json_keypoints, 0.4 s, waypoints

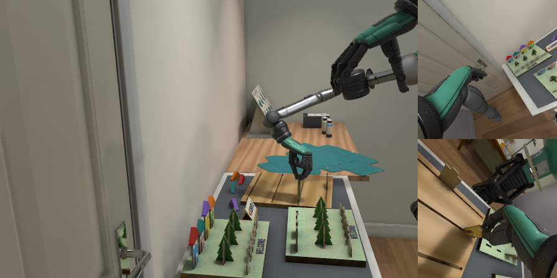R 468 -154 116, 3 24 -97, -99 11 0, 0, tips 15 39 124, 24 54 126, 6 54 125, -10 40 62, -21 39 56. L 349 430 507, 0 0 -100, -100 -1 0, 96, tips 15 12 123, 21 -106 124, 4 -106 125, -13 -107 122, -28 -104 102. Base. Camera 485 1252 621, 20 -95 -25, -98 -20 -4
{"right": {"points": [464.4, -183.2, 232.6, 477.6, -155.0, 116.3, 457.7, -152.8, 116.3], "thumb": [14.9, 39.0, 124.1], "index": [23.7, 53.7, 125.6], "middle": [6.0, 53.5, 125.2], "ring": [-9.6, 40.1, 62.1], "little": [-20.7, 39.2, 56.4]}, "left": {"points": [348.3, 430.1, 626.5, 290.6, 429.9, 506.4, 406.6, 430.8, 506.7], "thumb": [15.0, 12.0, 123.1], "index": [21.1, -105.7, 124.2], "middle": [4.0, -106.2, 125.3], "ring": [-12.5, -106.9, 121.5], "little": [-28.2, -104.4, 102.2]}, "base": [0.0, 0.0, 0.000]}

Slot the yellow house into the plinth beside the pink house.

{"right": {"points": [453.6, -157.6, 253.2, 476.8, -136.6, 137.0, 459.5, -126.6, 137.0], "thumb": [16.1, 51.4, 120.2], "index": [22.3, 47.2, 123.4], "middle": [6.0, 46.7, 122.3], "ring": [-9.5, 40.1, 58.0], "little": [-21.0, 40.3, 53.1]}, "left": {"points": [348.0, 430.2, 626.2, 290.3, 429.9, 506.1, 406.3, 430.8, 506.4]}, "base": [0.0, 0.1, 0.000]}
